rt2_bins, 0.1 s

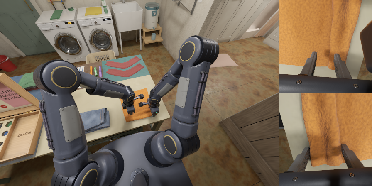R 321 -199 837, 0 0 -100, 100 0 0, 68. L 354 -43 876, 0 0 -100, -100 0 0, 36. Base. Head -16 56. Camera 42 -21 1556, 54 -16 -83, -28 -96 0

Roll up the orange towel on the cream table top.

0 127 128 128 128 128 128 105 128 128 128 128 128 128 171 128 128 128 128 128
